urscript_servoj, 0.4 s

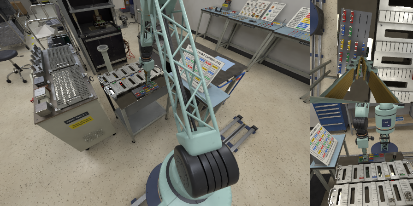R joints 19 52 95 0 33 71, 814 -272 50, 0 0 -100, 100 0 0, 6. Torso joints 147. Camera 43 167 795, 53 -36 -77, -56 -83 0
servoj([0.3352, 0.9111, 1.6648, 0.0069, 0.5691, 1.2317])
rq_move(246)
set_torso([0.147])

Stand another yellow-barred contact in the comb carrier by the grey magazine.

servoj([0.3352, 0.8877, 1.6659, 0.0066, 0.5911, 1.2321])
rq_move(255)
